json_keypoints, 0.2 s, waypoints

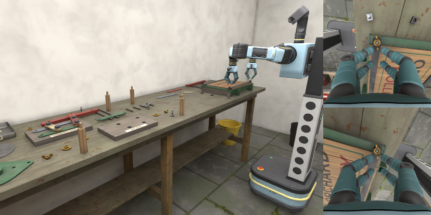R 433 -172 934, 0 0 -100, -95 -30 0, 14, tips 18 -15 131, 19 15 131, -19 15 131, -19 -15 131. L 443 171 935, 0 0 -100, 99 11 0, 14, tips 18 15 131, 19 -15 131, -19 -15 131, -19 15 131. Base. Camera -386 1779 1262, 68 -67 -30, -70 -71 0
{"right": {"points": [433.1, -171.4, 1054.5, 449.5, -166.7, 934.5, 417.5, -176.9, 934.5], "thumb": [18.3, -14.8, 131.3], "index": [18.6, 15.0, 131.2], "middle": [-18.6, 15.3, 131.4], "ring": [-18.6, -14.8, 131.0]}, "left": {"points": [442.8, 171.4, 1054.7, 459.6, 172.6, 934.7, 426.0, 169.0, 934.7], "thumb": [18.4, 15.5, 130.7], "index": [18.6, -14.5, 130.9], "middle": [-18.6, -15.0, 130.9], "ring": [-18.6, 14.7, 131.1]}, "base": [0.0, 0.0, 0.000]}

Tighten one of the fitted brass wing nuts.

{"right": {"points": [437.1, -184.4, 1050.8, 452.3, -178.7, 930.9, 422.4, -189.7, 930.8], "thumb": [18.3, -13.8, 131.3], "index": [18.6, 14.5, 131.2], "middle": [-18.6, 14.9, 131.6], "ring": [-18.6, -13.8, 131.0]}, "left": {"points": [441.7, 183.7, 1051.1, 453.7, 186.3, 931.1, 429.7, 182.3, 931.1], "thumb": [18.4, 13.0, 129.7], "index": [18.6, -9.1, 128.9], "middle": [-18.6, -9.5, 128.9], "ring": [-18.6, 9.3, 129.1]}, "base": [-0.2, -0.1, 0.000]}
